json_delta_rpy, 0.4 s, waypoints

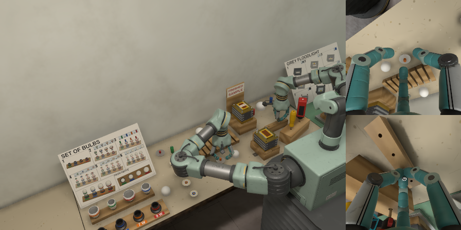R 554 -270 68, 0 0 -100, 49 -87 0, 0, tips 0 -6 146, 7 4 146, -8 4 146. L 429 201 149, 0 0 -100, 0 100 0, 38, tips 0 27 147, 23 -14 147, -24 -13 147. Base. Camera -520 794 1344, 72 -28 -63, -44 -89 -12

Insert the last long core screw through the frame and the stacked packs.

{"right": {"position": {"x": -8.6, "y": 13.5, "z": 78.3}, "rotation": {"roll": 0.0, "pitch": 0.0, "yaw": 0.8}, "thumb": {"thumb_x": 0.0, "thumb_y": 5.6, "thumb_z": -2.9}, "index": {"index_x": -7.3, "index_y": -3.9, "index_z": -4.4}, "middle": {"middle_x": 6.9, "middle_y": -3.7, "middle_z": -4.0}}, "left": {"position": {"x": -0.1, "y": 0.0, "z": 0.0}, "thumb": {"thumb_x": 0.0, "thumb_y": -0.2, "thumb_z": -0.1}, "index": {"index_x": -0.1, "index_y": 0.0, "index_z": 0.0}, "middle": {"middle_x": 0.1, "middle_y": 0.0, "middle_z": 0.0}}, "base": {"forward": 0.0, "left": 0.1, "turn_left": 0.0}}
